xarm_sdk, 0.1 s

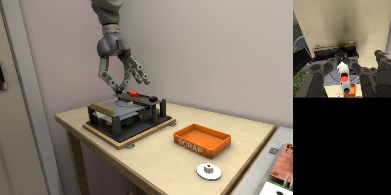R 591 63 922, -1 -5 -100, 92 -40 1, 2, tips 0 -14 176, 30 103 172, 0 11 178, -30 103 172. Camera 138 -383 1028, 79 56 -25, 57 -82 -7
arm.set_servo_cartesian([590.9, 63.0, 921.8, 179.2, 2.6, 66.2])
arm.set_gripper_position(12)
arm.move_thumb(0.0, -14.1, 175.7)
arm.move_index(30.3, 103.3, 172.4)
arm.move_middle(0.0, 11.4, 178.3)
arm.move_ring(-30.3, 103.4, 172.4)

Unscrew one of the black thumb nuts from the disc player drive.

arm.set_servo_cartesian([590.0, 63.6, 921.2, 180.5, 2.5, 91.3])
arm.set_gripper_position(0)
arm.move_thumb(0.0, -9.5, 174.0)
arm.move_index(30.3, 99.4, 174.4)
arm.move_middle(0.0, 2.1, 174.3)
arm.move_ring(-30.3, 99.4, 174.4)
